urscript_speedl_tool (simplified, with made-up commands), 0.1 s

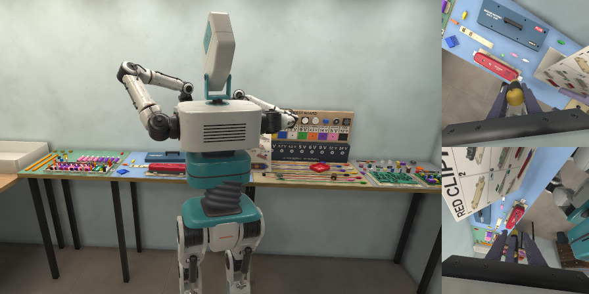R -67 458 1464, -66 73 -16, 24 0 -97, 44. L -173 483 1433, 0 100 0, 81 0 59, 35. Base. Camera 712, 1 35 94, 100 -2 0

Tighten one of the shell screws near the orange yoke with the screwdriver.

right: speedl(in_tool([0.000, 0.000, 0.000, 0.00, 0.00, 0.00]), a=5)
right: rq_move(168)
left: speedl(in_tool([-0.003, 0.015, 0.005, 0.00, 0.00, -1.47]), a=5)
left: rq_move(252)
set_base([0.000, 0.000, 0.00])
